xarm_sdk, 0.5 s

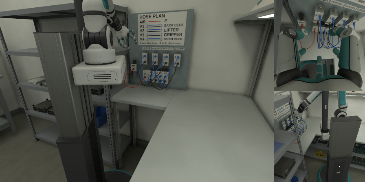R 186 511 448, 47 55 -69, 40 -83 -38, 93, tips 0 -55 147, 52 -17 146, 32 44 146, -32 44 147, -52 -16 147. Base. Camera 224 -713 530, 1 93 -37, 100 -2 -2
arm.set_servo_cartesian([186.2, 511.5, 448.0, -151.0, -37.4, 7.0])
arm.set_gripper_position(499)
arm.move_thumb(0.0, -54.6, 146.8)
arm.move_index(51.7, -16.9, 146.4)
arm.move_middle(32.1, 43.5, 146.1)
arm.move_ring(-32.2, 44.2, 146.9)
arm.move_little(-51.7, -16.5, 146.6)
base.move(0.0, 0.0, 0.0)

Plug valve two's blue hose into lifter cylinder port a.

arm.set_servo_cartesian([185.8, 495.0, 439.5, -155.0, -35.0, 11.0])
arm.set_gripper_position(503)
arm.move_thumb(0.0, -54.7, 146.8)
arm.move_index(51.9, -16.5, 146.4)
arm.move_middle(32.3, 43.8, 146.2)
arm.move_ring(-32.5, 44.7, 146.9)
arm.move_little(-52.1, -16.5, 146.6)
